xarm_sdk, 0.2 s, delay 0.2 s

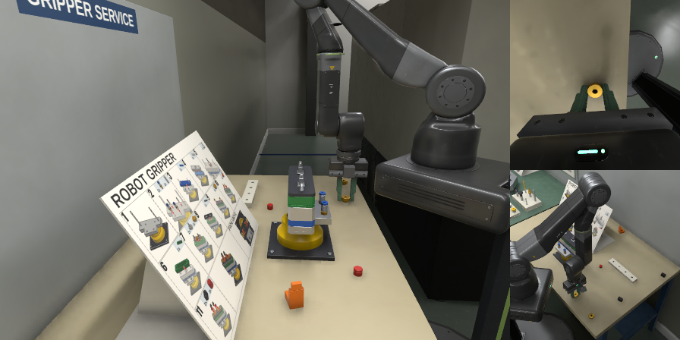R 285 89 796, 0 0 -100, -71 -71 0, 27. Base. Camera -294 848 1201, 77 -55 -32, -59 -81 -3
arm.set_servo_cartesian([284.6, 89.0, 796.4, 179.9, 0.2, -45.1])
arm.set_gripper_position(207)
base.move(0.0, 0.0, 0.0)

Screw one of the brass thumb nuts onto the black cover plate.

arm.set_servo_cartesian([283.2, 88.9, 799.9, 180.0, 0.2, -45.1])
arm.set_gripper_position(0)
